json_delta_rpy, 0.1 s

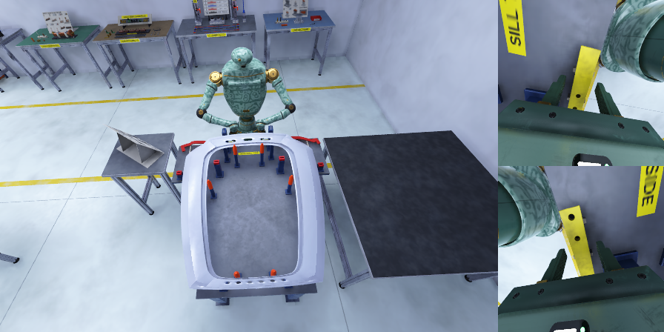R 351 -126 35, 0 -3 -100, 100 0 0, 57. L 351 123 35, 0 0 -100, -100 0 0, 56. Base. Camera 1734 15 1481, -60 -1 -80, 4 100 -4

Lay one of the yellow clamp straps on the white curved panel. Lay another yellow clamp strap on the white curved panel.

{"right": {"position": {"x": -0.7, "y": -0.8, "z": -1.6}}}
